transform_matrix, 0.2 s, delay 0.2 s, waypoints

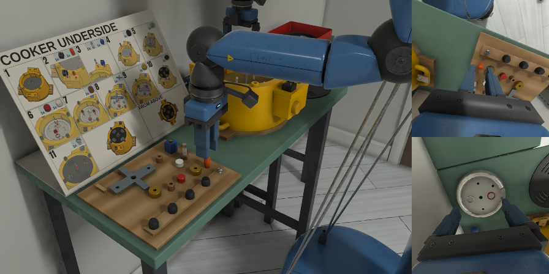R 549 -335 74, 0 0 -100, -98 21 0, 94. L 395 225 51, 0 0 -100, 5 100 0, 26. Base. Camera 88 840 520, 38 -75 -54, -89 -45 0
right matrix: -0.210 -0.978 -0.001 0.549 -0.978 0.210 0.002 -0.335 -0.002 0.001 -1.000 0.074; gripper: 0.094
left matrix: -0.999 0.049 0.004 0.395 0.049 0.999 -0.002 0.225 -0.005 -0.002 -1.000 0.051; gripper: 0.026
base: 0.000 0.000 0.000

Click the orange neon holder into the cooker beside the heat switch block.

right matrix: -0.220 -0.976 0.004 0.550 -0.976 0.220 0.000 -0.335 -0.001 -0.004 -1.000 0.074
left matrix: -0.999 0.053 0.003 0.394 0.053 0.999 0.000 0.224 -0.003 0.000 -1.000 0.034
base: 0.001 -0.001 -0.001
